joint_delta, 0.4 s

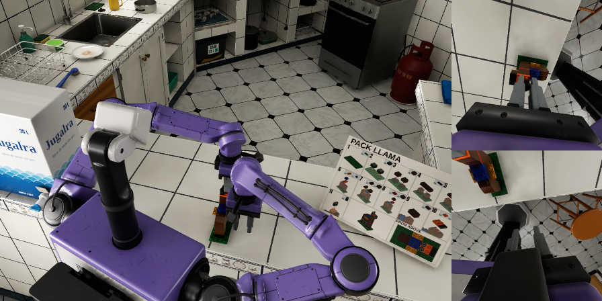R joints 122 58 85 133 -24 -116 98, 330 -160 211, 0 0 -100, 29 -96 0, 29. L joints 128 7 66 87 102 93 -34, 460 -38 195, 1 1 -100, -96 -29 -1, 14. Torso joints 782. Base. Camera -303 -459 1084, 66 38 -65, 51 -86 2

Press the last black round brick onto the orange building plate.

L484504494518492474522486 B500500500
